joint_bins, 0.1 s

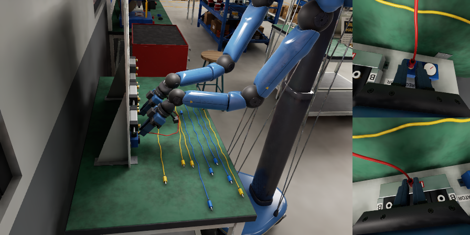R joints -21 21 68 -17 -52 27, 672 -44 74, 64 0 -77, 0 100 0, 13. L joints -11 18 73 -8 -51 13, 679 128 79, 64 -1 -76, 1 100 0, 22. Torso joints 804. Base. Camera 729 1107 783, -17 -83 -54, -99 15 7

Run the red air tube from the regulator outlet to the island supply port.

128 128 128 128 128 128 1 128 128 128 128 128 128 61 128 128 128 128
